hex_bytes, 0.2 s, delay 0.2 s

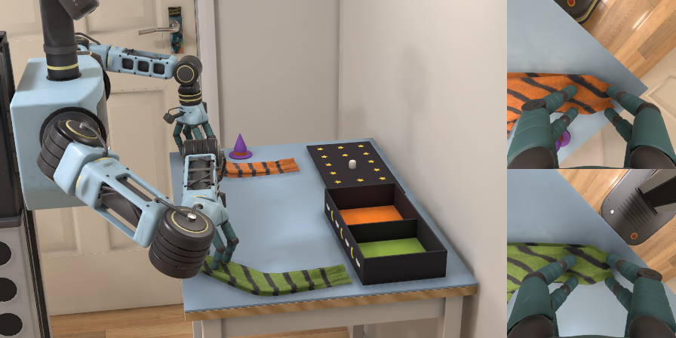R -112 841 1517, 3 100 -2, -77 4 63, 40, tips 18 -28 131, 19 28 131, -19 28 131, -19 -28 131. L -179 838 2091, 3 100 -2, -72 3 70, 40, tips 18 28 131, 19 -28 131, -19 -28 131, -19 28 131. Base. Camera 861, -1 39 92, 100 3 0

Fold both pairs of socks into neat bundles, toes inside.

7FF7E4819800800800BE08008148008007EE8008007EA8008008148007FD7DC81A800800800C1B8007E68008008168008008168008007EA800800800800
